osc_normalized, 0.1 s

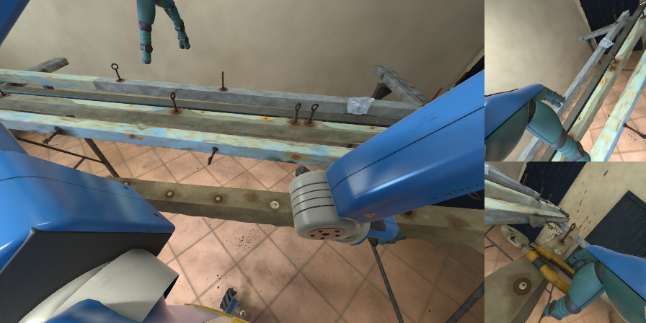R 375 -92 1123, 17 -11 -98, 44 -88 18, 74, tips 15 2 125, 21 91 125, 4 91 125. L 455 411 1379, 0 0 -100, -100 0 0, 96, tips 15 12 123, 21 -106 124, 4 -106 125. Camera 124 42 1509, 61 33 -72, 48 -88 0

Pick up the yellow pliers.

[0.000, -0.001, 0.041, 0.000, 0.000, 0.000, -0.55, 0.000, 0.000, 0.000, 0.000, 0.000, 0.000, 0.000, 0.000, 0.000, 0.000, 0.000, 0.000, 0.000, 0.000, 0.000, -1.00, 0.000, 0.000, 0.000, 0.000, 0.000, 0.000, 0.000, 0.000, 0.000]
